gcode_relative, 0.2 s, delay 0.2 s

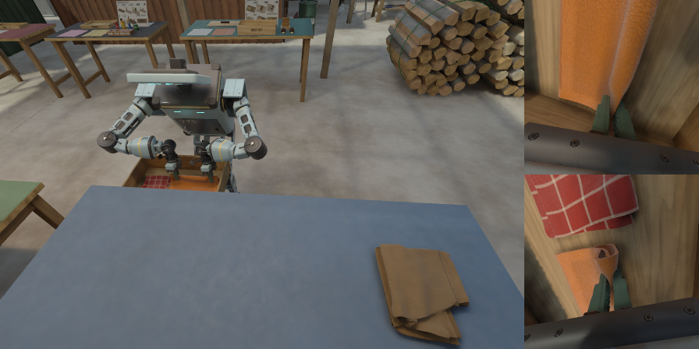R 358 -107 706, 19 1 -98, -98 0 -19, 7. L 359 106 701, 22 8 -97, -98 1 -22, 8. Base. Camera 1286 537 1736, -69 -9 -72, -10 99 -4

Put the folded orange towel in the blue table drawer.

T1 G91 G1 X-3.7 Y0.1 Z-3.5 A0.0 B0.5 C0.0 S4.1
T2 G91 G1 X-3.4 Y-0.1 Z-3.7 A0.0 B0.3 C0.0 S6.9
